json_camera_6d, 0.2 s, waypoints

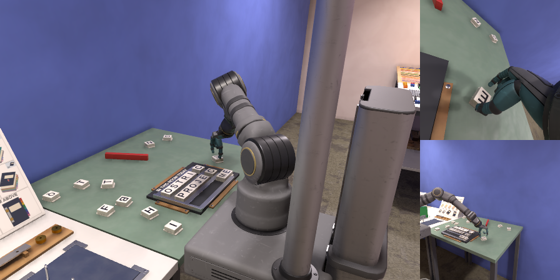R 27 55 1412, -3 93 36, -46 -33 83, 31, tips 13 10 105, 13 69 105, 5 37 62. Base. Camera 587, 3 -93 -35
{"arm": {"position": [0.027, 0.055, 1.412], "rotation": [-0.890, 0.138, -0.435, -0.455, -0.333, 0.826], "gripper": 0.031, "thumb": [0.013, 0.010, 0.105], "index": [0.013, 0.069, 0.105], "middle": [0.005, 0.037, 0.062]}, "base": [0.000, 0.000, 0.000]}

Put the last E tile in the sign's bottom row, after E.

{"arm": {"position": [0.028, 0.072, 1.419], "rotation": [-0.888, 0.137, -0.438, -0.458, -0.332, 0.825], "gripper": 0.022, "thumb": [0.013, 0.016, 0.105], "index": [0.013, 0.063, 0.105], "middle": [0.005, 0.037, 0.061]}, "base": [0.000, 0.001, 0.000]}
